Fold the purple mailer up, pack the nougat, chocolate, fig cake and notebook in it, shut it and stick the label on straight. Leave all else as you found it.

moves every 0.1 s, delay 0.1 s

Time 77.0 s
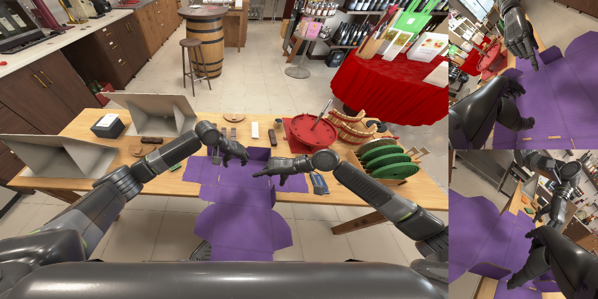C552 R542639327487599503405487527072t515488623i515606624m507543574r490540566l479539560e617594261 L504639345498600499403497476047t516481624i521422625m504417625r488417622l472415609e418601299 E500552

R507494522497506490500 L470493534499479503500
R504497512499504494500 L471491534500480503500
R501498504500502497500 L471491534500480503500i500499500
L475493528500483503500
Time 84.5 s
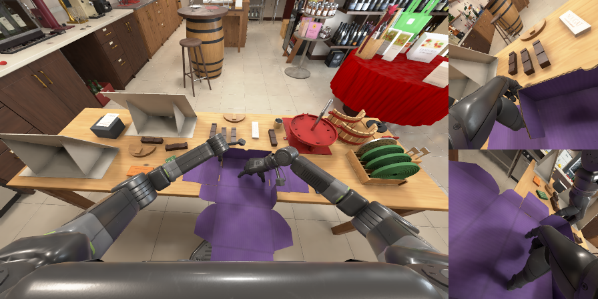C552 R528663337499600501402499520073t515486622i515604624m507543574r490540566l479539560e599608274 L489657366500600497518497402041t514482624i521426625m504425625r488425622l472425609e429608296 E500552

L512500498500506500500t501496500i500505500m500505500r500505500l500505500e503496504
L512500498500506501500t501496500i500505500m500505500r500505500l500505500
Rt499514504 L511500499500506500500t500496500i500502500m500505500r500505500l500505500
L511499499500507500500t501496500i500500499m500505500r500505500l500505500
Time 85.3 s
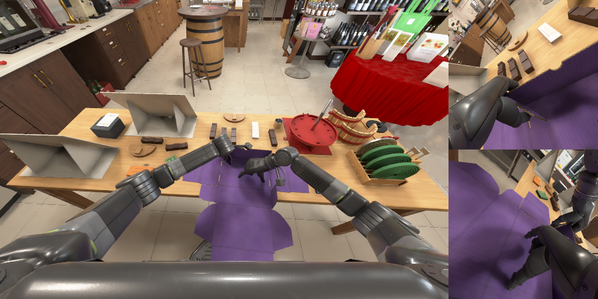C552 R528663337499600501402499520071t515487623i516604624m507543574r490540566l479539560e599608274 L498657366499600497501497400028t514472624i521429625m504429626r487437622l472438609e432606298 E500552

Ri500487503 L510499501500506500500t502491498i500504500m500506499
L510499502500506499500t502485495i500509498m500508498
L510499502500506499500t502485495i500509497m500509497r501500499
L510499502500505499500i500510498m500511497r501503499l500502500
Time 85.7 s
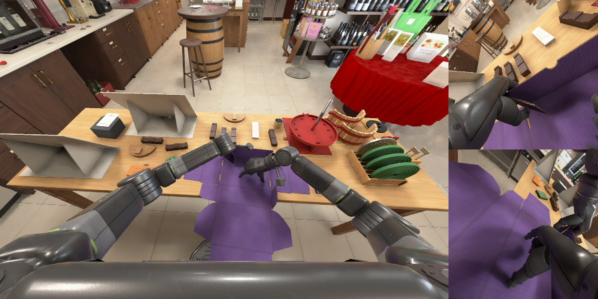C552 R528663337499600501402499520067t515489623i514600625m507543574r490540566l479539560e599608274 L500657367499600497494497400017t515463622i521432625m504431626r487436621l472433609e433606299 E500552

Ri502491502 L510498501500504499500t500494498r501504499
Rt499511502 L509497501t500496500
Rt498510502 L507497501500502499500t499496500i499507498m500508498r501502500l500502500
Rt497510502 L506497501m500508498r501502500l500502500
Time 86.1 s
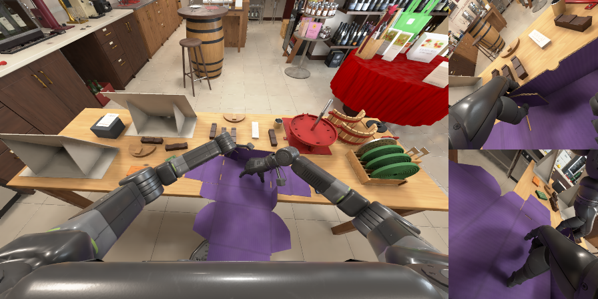C552 R528663337499600501402498520066t517490624i514598625m507543574r490540566l479539560e599608273 L502657368499600497490497401007t516458621i521436624m504435625r487440620l472435609e435605300 E500552

Lt499495499i500508498m501509498r501503500l500503500
Rt496509502i502493502 Ll500503500
Lt499495498i500507498m500508497r501503500
Ri503494502 Lt499495498i499507498m500509497l500502500
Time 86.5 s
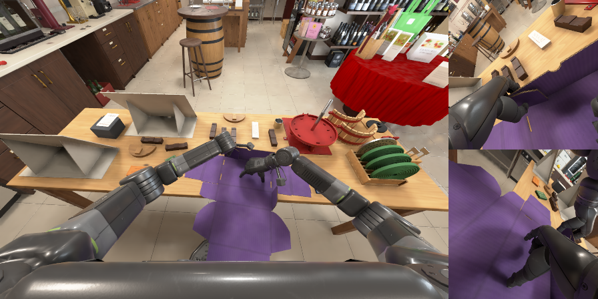C552 R528663337498600501402498520066t517489624i515597626m507543574r490540566l479539560e599608273 L502657369499600497490497401003t515456621i521439624m504438625r488443621l472439609e435605300 E500552

Rt495509502i503494501 Lr500503499l500502500
Rt495508502i503495501 Li500507498
Ri503496501 Li500507498
Rt494508501 Li500508498m500509497l500501500
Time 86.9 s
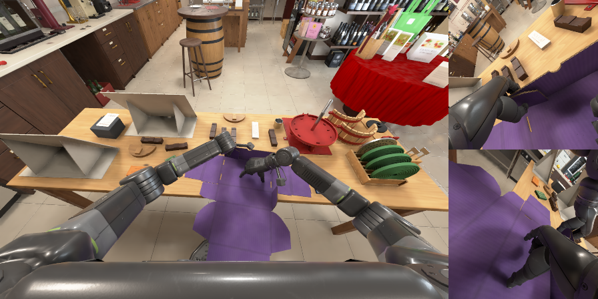C552 R528663337498600501402498520066t517489624i515597626m507543574r490540566l479539560e599608273 L502657369499600497490497401002t515457621i521440624m504439625r487445620l472440609e435605300 E500552

hold
Rt494507501i503496501 Lm501509496r501502500
Lt499494498m501509496
Rt494507502i503497501 Ll500501500
Rt493507502 L500499500500500500500i500508497
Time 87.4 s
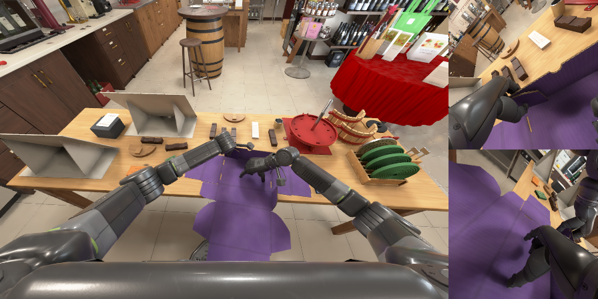C552 R528663337498600501402498521066t516489623i515597626m507543574r490540566l479539560e599608273 L502657369499600497490497401002t514457622i521440625m504439625r487446621l472441609e435605300 E500552

Rt493506501 Lm500509496
Lt499493498
Ri503498501
Rt494504501 L500500500
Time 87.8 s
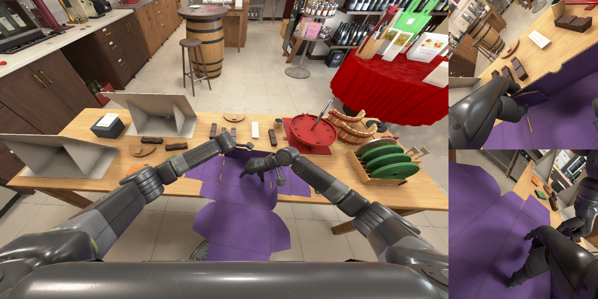C552 R528663337498600501402498521065t515490624i515598626m507543574r490540566l479539560e599608273 L502657369499600497490497401002t514458622i521441624m504440625r488446621l472442609e435605300 E500552

Lm501509496r501502499
Rt494504500i503499500 Lt499492497l500501500
Rt494503500
Ri503500500 Lt499494498i499506498m500507498r500501500
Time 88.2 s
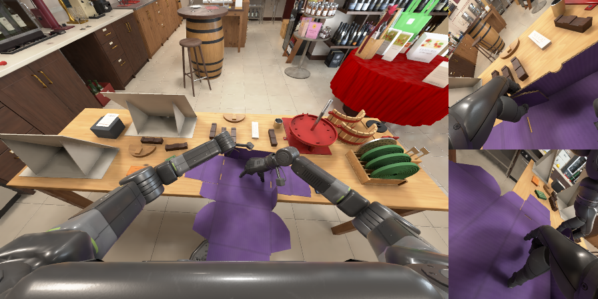C552 R528663337498600501402498521066t515490624i515598626m507543574r490540566l479539560e599608273 L501657369499600497490497401002t514458622i521441624m504440625r488447620l472442609e435605300 E500552

Rt494503500 Lt500498499i500502499m500502499r500501500l500499500
Lt500501500i500499500m500499500r500499500
Rt495502500 Lt500501500i500499500m500499500r500498500l500498500
Lt500502500i500498500m500498500r500497500l500497500
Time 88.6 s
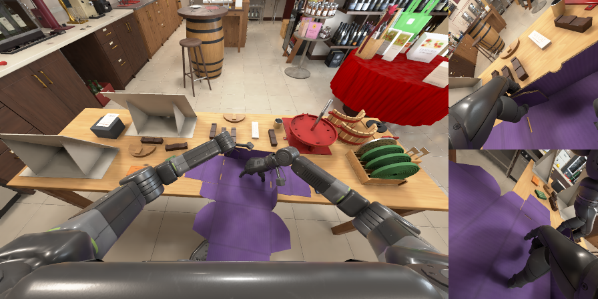C552 R528663337498600501402498521066t515489623i515598626m507543574r490540566l479539560e599608273 L501657369499600497490497401005t514459622i522440624m504439626r488446621l472442609e435605300 E500552

Rt495502500 Lt500502500i500498500m500498500r500497500l500497500
Lt500508500i500495500m500495499r500495500l500493500
Ri504499500 Lt501512501i500494500r500493500l500491500
Rt496501499 Lt502513501i499493500m500497499r500491500l500493500
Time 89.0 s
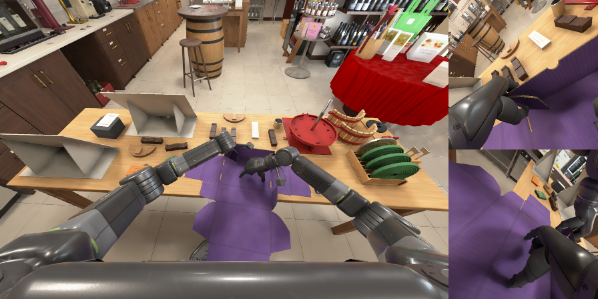C552 R528663337498600501402498521067t515489623i515598626m507543574r490540566l479539560e599608273 L502657369499600497490497401016t513465623i522435625m504433625r487441621l472436609e435605300 E500552

Ri504498501 Lt502510502i499496501m500498500r501489500
Rt496502499 Lt502507501i500499501r501490500
Rt496504500i503497501 L499499500t501501500i500504500r500498501
Rt497505501i503496501 L499499500t501492499i500502499m500501500r500499501l500502500
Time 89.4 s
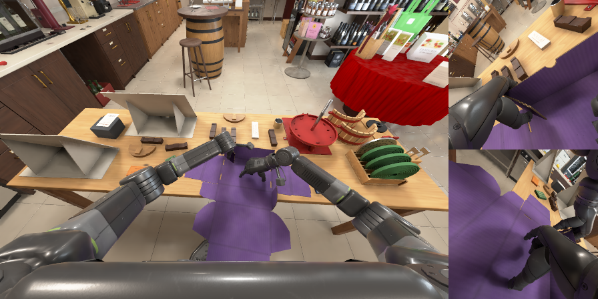C552 R528663337498600501402498521067t514488622i516598625m507543574r490540566l479539560e599608273 L502657369499600497490497401032t515477624i521430626m504431625r488429621l472431609e435605300 E500552

L501498499t501486498i500504499m500503500
Ri503495502 L503495498t500489498i500502499m500502499r500501500
L503486498500501500500i500504500m500503499
Ri502494502 L502477499i500504499m500504498
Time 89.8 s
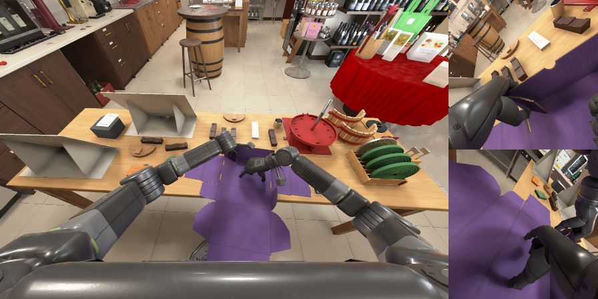C552 R528663337498600501402498521067t515489622i516598626m507543574r490540566l479539560e599608273 L503655368499600497489497401019t515467623i521433625m504431625r488430622l472433609e435604300 E500552

L500465500t501497500i500505499r500502499
Ri502495501 L499459500t501499500i500502499m500503499
Rt498503501 L499460500t501498500i500503500m500503500r500501500l500502500
Ri502496501 L499467500t500499500i500502500
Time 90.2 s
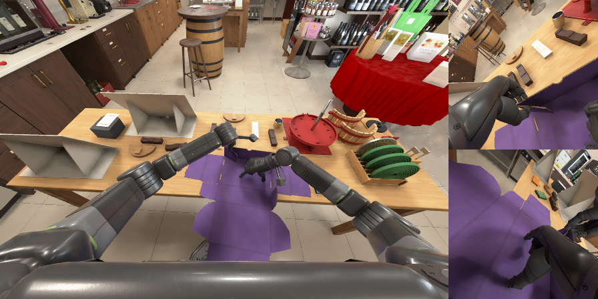C552 R528663337498600501402498520067t514489622i516598626m507543574r490540566l479539560e599608273 L503641368499600497489497401015t516465623i521436624m504435624r488431621l472433609e434601303 E500552

L498480500t499508502i500498501m500499501r500501501l500498500
Rt498504500i502497500 L499491500
L499498500r500501500l500497500
Rt499504500i503498500
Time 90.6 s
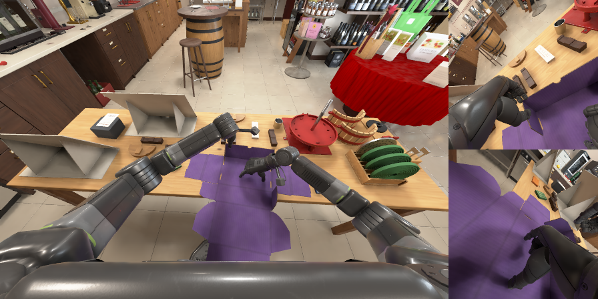C552 R528663337498600501402498520067t514489622i515599625m507543574r490540566l479539560e599608273 L503635368499600497489497401023t514472625i521434625m504434625r488432622l472431609e434599305 E500552

Rt499504501i503497501
Ri502495502
Ri502494502
Ri502494502
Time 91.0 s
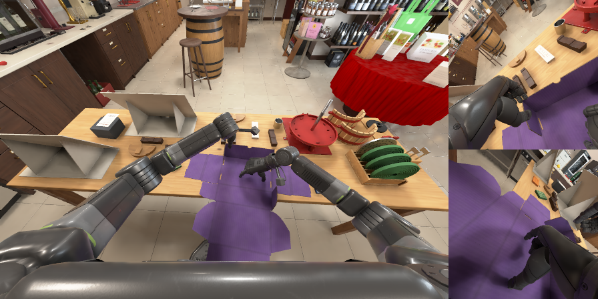C552 R528663337498600501402498520067t515489622i516598626m507543574r490540566l479539560e599608273 L503635368499600497489497401024t514473625i521434625m504434625r488433622l472431609e434599305 E500552

hold
Rt499503500i502494501
hold
Rt500503500
Rt500504501
Ri502493502 Lt501501500i500498501
Lt500508501i499489502m500507495r500504498l500501500
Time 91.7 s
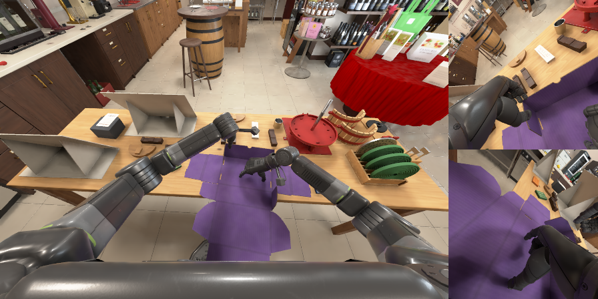C552 R528663337498600501402498520067t515488622i516598625m507543574r490540566l479539560e599608273 L503635368499600497489497401024t515473625i521433626m504434625r488433622l472431609e434599305 E500552

Lt500521502i497478502m501518479r501518487l503511496
Rt500504501 Lt500531500i495468499m502520463r502527467l506526482
Lt501530497m502514463r502520457l506528463
Li497485496m501503475r501509464l504515461
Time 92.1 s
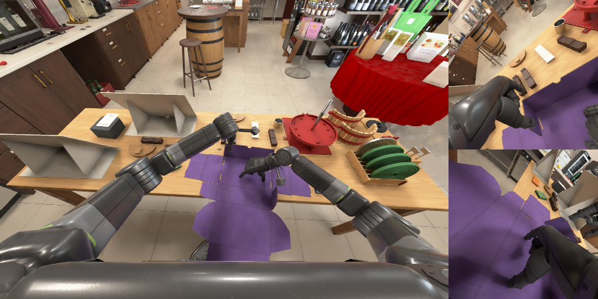C552 R528663337498600501402498520067t515489623i516598626m507543574r490540566l479539560e599608274 L503635368499600497489497401054t515499626i517404627m505455594r489458597l476453597e434599305 E500552

Lm500501490r501501482l501503472
Lm500501494l500500490
Ri502494501 Lm500500496r500500498
Lm500500497r500499496l500500497
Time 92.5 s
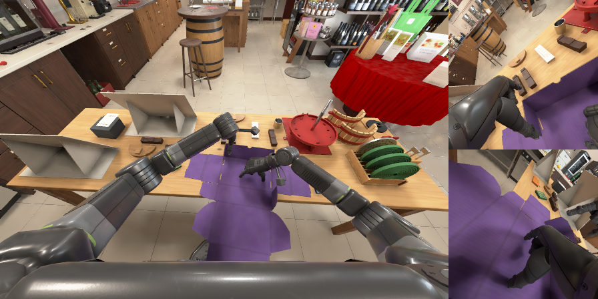C552 R528663337498600501402498520066t515489623i516598626m507543574r490540566l479539560e599608274 L503635368499600497489497401069t515512623i515398625m506457576r490461570l479461563e434599305 E500552

Rt501503500 L498500499500501499500t500492501i500504500
R500512496 L496500497500504499500t500486501i500509500e491499500
L493500493501508499500t500486499i500510500
R499513496t501504501i502493502 L489501489502513499500t500488494i500507498
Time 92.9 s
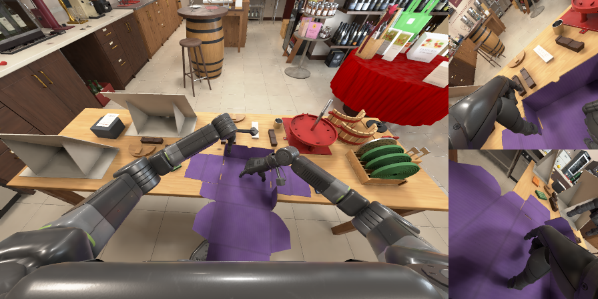C552 R528663337498600501402498520067t515489622i516598625m507543574r490540566l479539560e599608274 L502635368499600497485497401054t516501624i515406626m506457574r490460566l479461560e432599304 E500552

Rt501503501 L486502484502518498500t500489487i500508490
L484502483502520498500t500489484i500512482
Rt500504501i501494501 L484502483502521498500t500493490i501510485
L484503483502521498500t500495494i500503492
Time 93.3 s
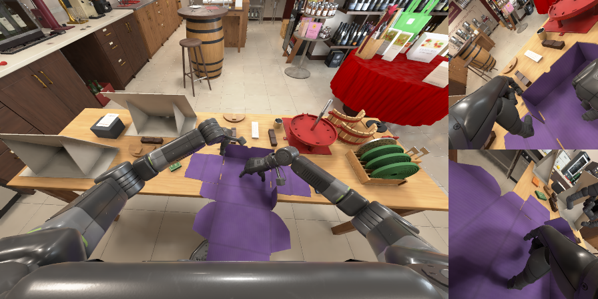C552 R528663337498600502402497520067t515488622i516597626m507543574r490540566l479539560e599608274 L497636362501600501462501407032t516486610i515421612m506457574r490460566l479461560e421600301 E500552

Ri501495501 L484502483502521498500t500499499i500499500
L484502483502520498500t500496499i501504499m500500499r500500499
L485502483501520498500t500499499i500503499m501500500r500499500
L485502483501521498500t500496499m500500499r500500499
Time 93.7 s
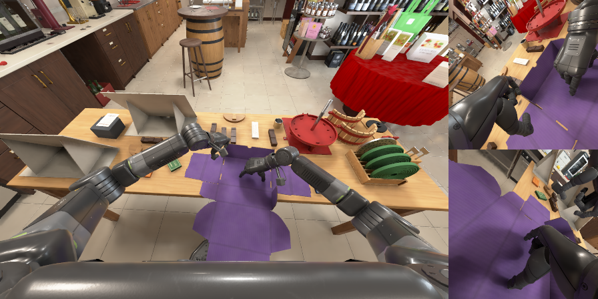C552 R528663337498600502402498520067t515488622i515597626m507543574r490540566l479539560e599608274 L491637354504600503435505424025t516481607i516425608m506457574r490460566l479461559e405599295 E500552

L484502484502521498500t500501500m500500501r499500500
Rt501504500i502495501 L484502484502521498500t500501500
L484503484502521498500e476487491
L484503484502521498500
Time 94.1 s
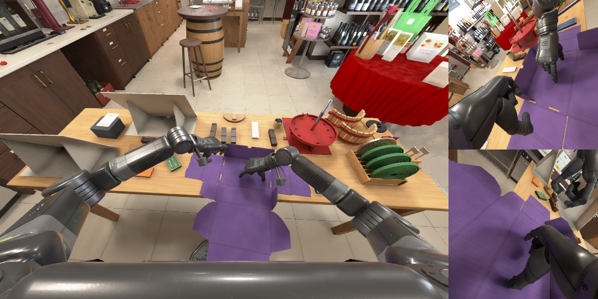C552 R528663337498600502402498520067t515488622i515597626m507543574r490540566l479539560e599608274 L486638348507600505418509444026t516481606i516425607m506457575r490460566l479461559e397596292 E500552

Rt501504501 L484507483501520498500
L485514481501521499500
L486522480500521500500
L487529479500521501500
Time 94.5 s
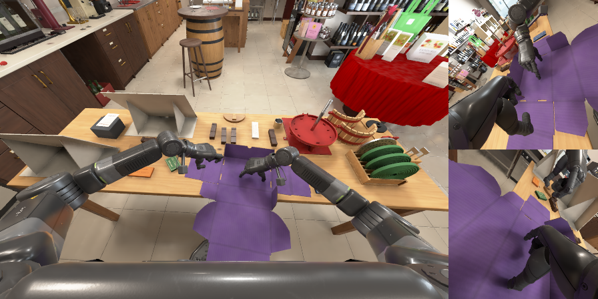C552 R528663337498600502402498520067t515488622i516597626m507543574r490540566l479539560e599608274 L479643339511599504404511473026t516482606i516425607m506457575r490460566l479461559e389593287 E500552

L488533478499521502500
L488536477499521502500
L489534480500519502500
L491533485500514501500
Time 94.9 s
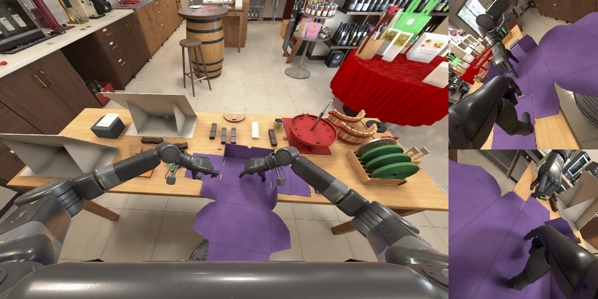C552 R528663337498600502402498520067t515488622i516597626m507543574r490540566l479539560e599608274 L475655331509600501400509497026t516482606i516425607m506457575r490460566l479461559e388595285 E500552

L494529491500509501500
Ri501494501 L497523496
L500515499
L500508501
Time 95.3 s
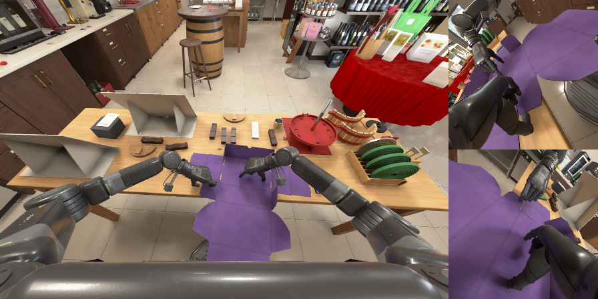C552 R528663337498600502402498520067t515488622i515597626m507543574r490540566l479539560e599608274 L473666327508600500401508509026t516482606i516425607m506457575r490460566l479461559e390599283 E500552

L500503501
hold
Rt502504501
Ri502494502
hold
Lt501500500
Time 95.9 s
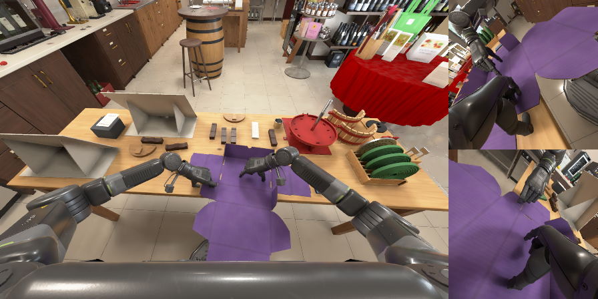C552 R528663337498600502402498519067t515488622i515597626m507543574r490540566l479539560e599608274 L473667327508600500401508508026t516482606i516425607m506457575r490460566l479461559e391600283 E500552

hold
Ri502495501
Rt503503500i502496500
L500501502t500499500
Ri502497501
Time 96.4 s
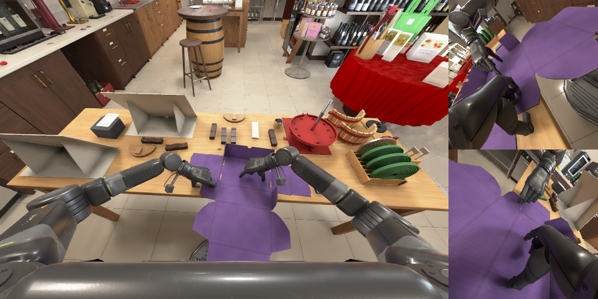C552 R528663338498600502402498519067t515488622i516598625m507543574r490540566l479539560e599608274 L473667327508600500401508508026t517482606i516425607m506457575r490460566l479461559e391600283 E500552

L500500501
Rt503504501i501495501 Lt499500500
Ri501495501
hold
L502500501
L505500500
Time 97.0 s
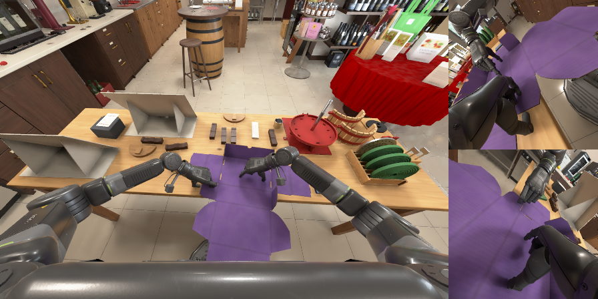C552 R528663338498600502402498519067t515488622i516598626m507543574r490540566l479539560e599608274 L473667327508600500401508508025t516481606i516425607m506457575r490460566l479461559e391600283 E500552

L508500499
L509500499
L507500500499501498500
L505500499499501494500
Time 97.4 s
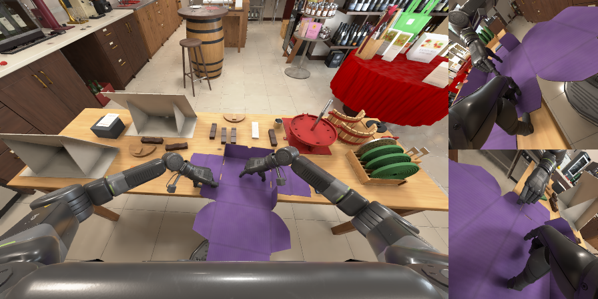C552 R528663338498600502402498519067t516488622i515597626m507543574r490540566l479539560e599608274 L475667327508600500401507508027t517482607i516425607m506457575r490460566l479461559e392600284 E500552

L504499499499500490500t499498500
L503498499498500486500
L504495499498500486500t499497499
L504492500499500489500t499496499
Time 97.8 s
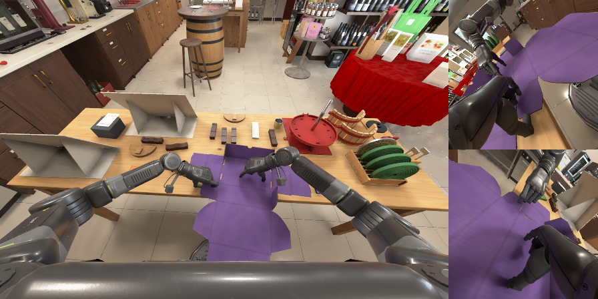C552 R528663338498600502402497519067t516488622i515597626m507543574r490540566l479539560e599608274 L476666327519598499402519509028t517484607i516425607m506457575r490460566l479461559e392602281 E500552

L507485499e496498499
L510479499t499495498e495493503
L516474497t499494497e497492507
L523472496t499493497e501493508
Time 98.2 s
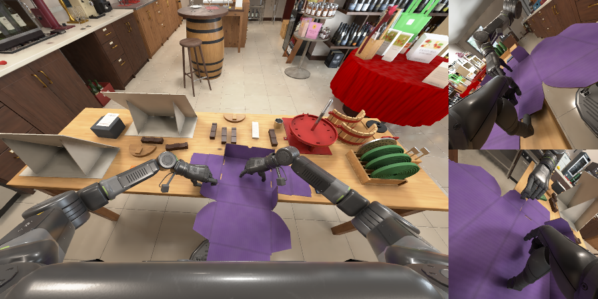C552 R528663338498600502402497519066t516488622i515596626m507543574r490540566l479539560e600608274 L477659327527596498404527508029t516485608i516425607m506457575r490460566l479461559e389600280 E500552

Ri502497501 L531474494t499493497e506496511
R502514496 L537479493t500493498e511500513
L540489493e516505513
L540497494t500499500e520508513
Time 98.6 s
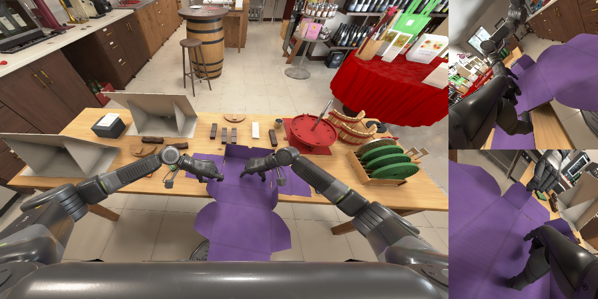C552 R528663338498600502402497520066t516489622i515596626m507543574r490540566l479539560e600608274 L485649326528596499404528508022t516478605i516425607m506457575r490460566l479461559e391598284 E500552

Ri502498500 L538505494t500502501e522510511
L536511494t499504502e524512509
L533518495t499505502e525513506
Ri502497501 L529522495500500499500t499504501
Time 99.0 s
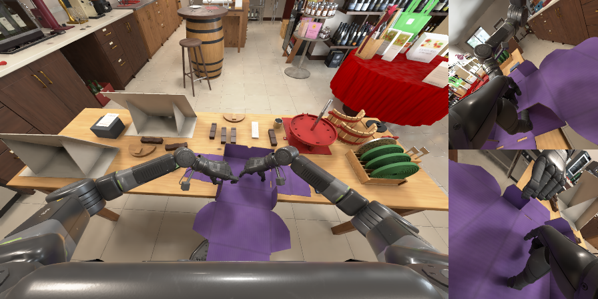C552 R528662337498600502402498520065t516490622i515598625m507543574r490540566l479539560e599608274 L500649322528596498404528508022t516478605i516425607m506457575r490460566l479461559e398601288 E500552

L519524497t500503501
Ri502496501 L508523499t500502501
L501520501t500502501
Ri501495501 L498517501
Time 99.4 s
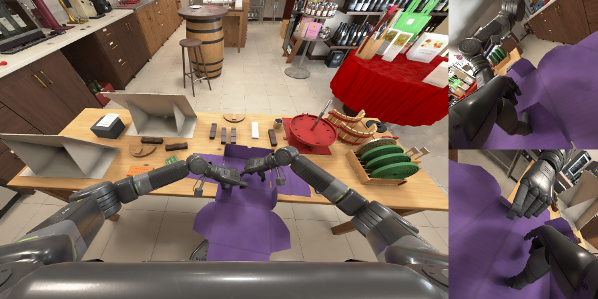C552 R528663338498600502402498520065t517490622i516598625m507543574r490540566l479539560e598608274 L508660321528596498404528508026t515482606i516425607m506457575r490460566l479461559e406608288 E500552

L497511501t501501500
Ri501494501 L498505501t501500500
hold
Ri502494502
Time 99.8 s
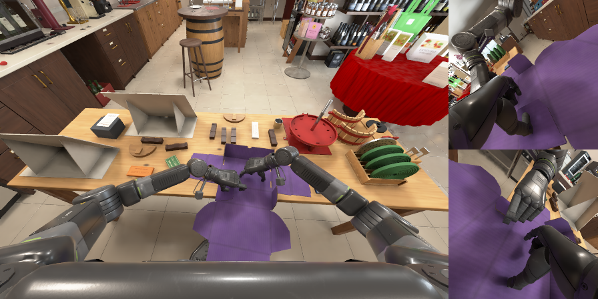C552 R528663338498600502402498520065t516490622i515597625m507543574r490540566l479539560e599608274 L507663321528596498405528508026t516481606i516425607m506457575r490460566l479461559e407609287 E500552

hold
hold
L498496501
L496488501
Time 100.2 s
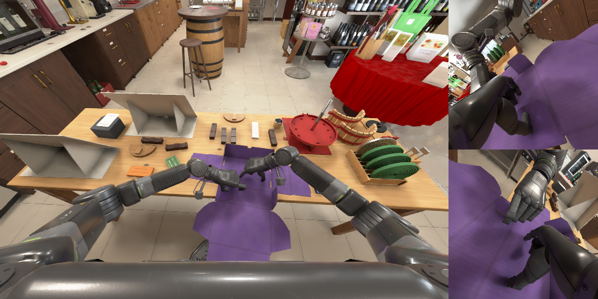C552 R528663338498600502402498520065t517490622i516597626m507543574r490540566l479539560e599608274 L507663321528596498404528509026t516482606i516425607m506457575r490460566l479461559e407608287 E500552

Ri501496501 L492474502t501501500
L487464503
Ri501497500 L481458506
L476459510499500501500t499499500e477476506
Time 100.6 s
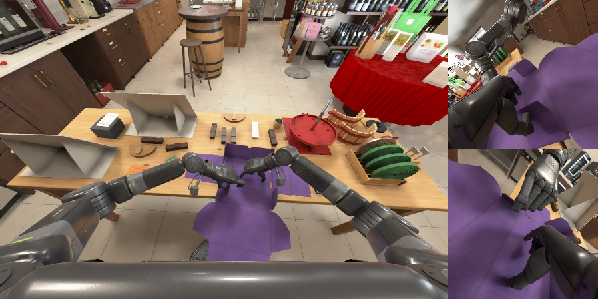C552 R528663338498600502402498519065t516490622i515597626m507543574r490540566l479539560e599608274 L503650322528596498404528509027t517482606i516425607m506457575r490460566l479461559e400603288 E500552

Ri501498500 L468471518500500503500
Ri502497501 L462487526500500505500
L456499532500500507500
L455504535500500507500
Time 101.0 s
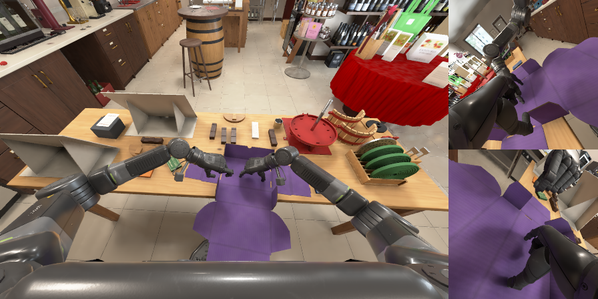C552 R528663338498600502402498519065t516490622i515597626m507543574r490540566l479539560e599608274 L490643329524597499403524508026t516481606i516425607m506457575r490460566l479461559e395597290 E500552

L453508536500500507500
Ri501496501 L455510536500500507500
L456515534500500507500
L459522532501500506500
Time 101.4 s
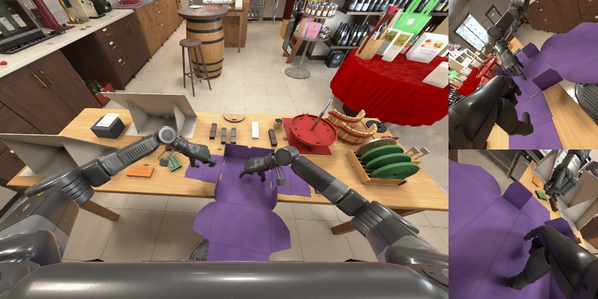C552 R528663337498600502402498520065t517490622i516597626m507543574r490540566l479539560e599608274 L469647345513599499401513508025t516481606i516425607m506457575r490460566l479461559e392592291 E500552

L462530528501500504500
L466534525500500503500
L475534518500500502500e513505507
L485530512
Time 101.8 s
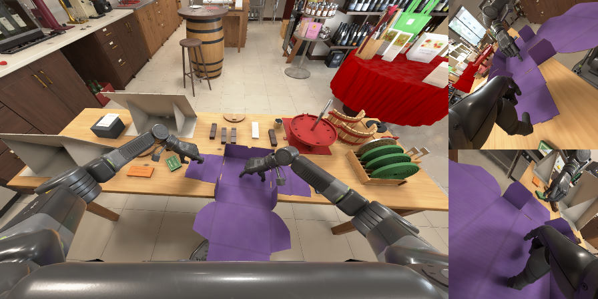C552 R528663337498600502402498519065t517490622i515597626m507543574r490540566l479539560e599608274 L456658354510600499401510508025t516481606i516425607m506457575r490460566l479461559e396594293 E500552

L493523506
L498516502500500501500
L499508500
L500504500
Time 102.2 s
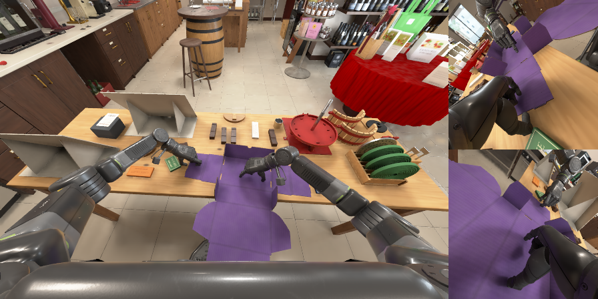C552 R528663337498600502402498519065t517490622i515597626m507543574r490540566l479539560e599608274 L454666356509600499401509509025t516481606i516425607m506457575r490460566l479461559e400596295 E500552

hold
hold
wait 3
L503500500
L506500500
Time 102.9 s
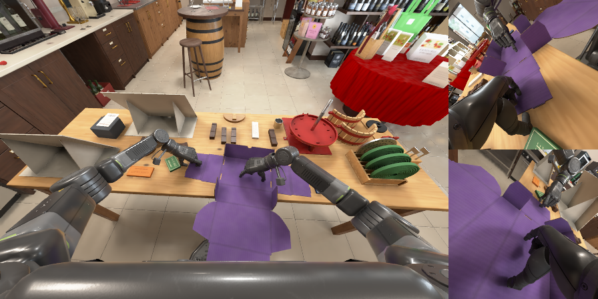C552 R528663337498600502402498519065t517490622i515597626m507543574r490540566l479539560e599608274 L454667356508600500401508509025t516481606i516425607m506457575r490460566l479461559e400596295 E500552

L509500500
L509500500
L507499500500501497500
Ri502496501 L506499499500501494500
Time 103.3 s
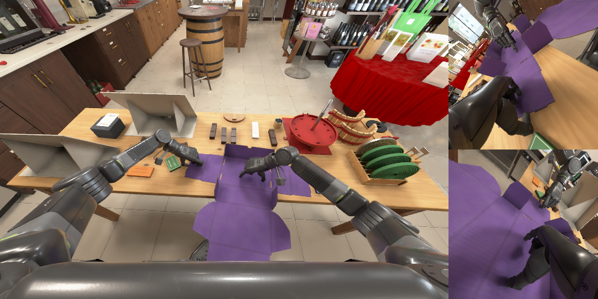C552 R528663337498600502402498519065t517490622i515597626m507543574r490540566l479539560e599608274 L456667356508600500401508508027t516483607i516425607m506457575r490460566l479461559e401596295 E500552

L505498500499500489500t500498499
L504496499498500486500t500497499
L505492499499500489500
L507487499499501494500t500496498
